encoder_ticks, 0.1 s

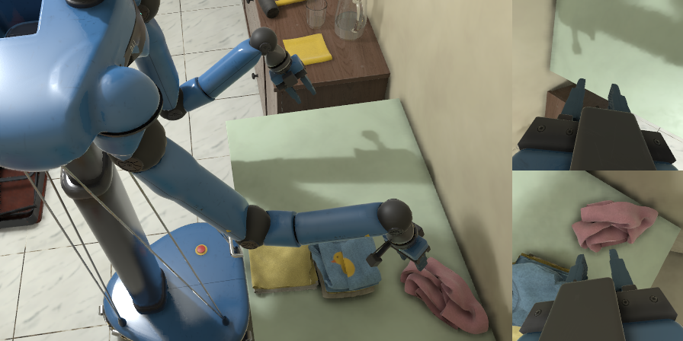R joints 12 27 82 2 -88 -47, 661 -330 954, 36 -4 -93, 53 -81 24, 39. L joints 8 -2 128 13 -96 -90, 493 223 999, 50 -15 -85, -87 -9 -49, 40. Torso joints 735. Base. Camera 255 -877 2172, 4 58 -81, 99 -13 -5
2183,2360,2977,2070,1047,1515,39,2136,2024,3499,2192,953,1021,40,735,0,0,2048

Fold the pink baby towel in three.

2175,2367,2944,2067,1061,1432,39,2136,2024,3499,2192,953,1021,40,735,0,0,2048
